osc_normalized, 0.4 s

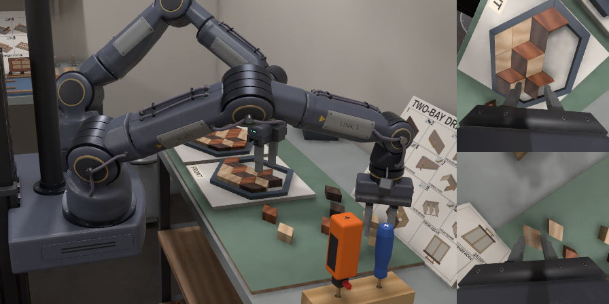R 611 -397 67, 0 1 -100, -88 47 0, 33. L 502 -27 76, 0 0 -100, 84 54 0, 46. Base. Camera -65 -1374 707, 30 87 -38, 95 -32 3

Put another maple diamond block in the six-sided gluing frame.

[-0.128, 0.478, 0.119, 0.002, -0.002, -0.014, 0.49, -0.194, 0.489, 0.213, -0.002, -0.006, 0.169, 0.16, 0.000, 0.000, 0.000]
